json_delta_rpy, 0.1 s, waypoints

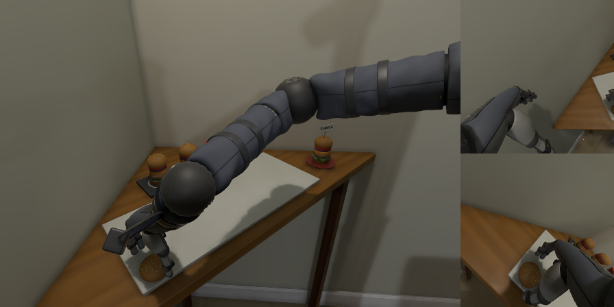R 569 19 42, 1 0 -100, 97 -24 1, 75, tips 15 2 124, 24 92 125, 6 92 125, -10 40 66, -21 39 59. L 586 229 325, 0 0 -100, -100 0 0, 96, tips 15 12 123, 21 -106 124, 4 -106 125, -13 -107 122, -28 -104 102. Camera 292 272 443, 36 -80 -47, -91 -40 -1

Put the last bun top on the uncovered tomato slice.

{"right": {"position": {"x": 0.0, "y": -0.1, "z": -16.0}, "rotation": {"roll": 0.0, "pitch": -0.1, "yaw": 0.0}, "grip": 0.40, "thumb": {"thumb_x": 0.0, "thumb_y": 19.1, "thumb_z": -0.1}, "index": {"index_x": 0.0, "index_y": -20.6, "index_z": 0.0}, "middle": {"middle_x": 0.0, "middle_y": -19.7, "middle_z": -0.1}, "ring": {"ring_x": 0.0, "ring_y": 0.0, "ring_z": 0.1}, "little": {"little_x": 0.5, "little_y": 0.1, "little_z": -0.6}}, "left": {"position": {"x": 0.4, "y": -0.9, "z": 0.1}, "rotation": {"roll": 0.0, "pitch": 0.0, "yaw": -0.2}}}
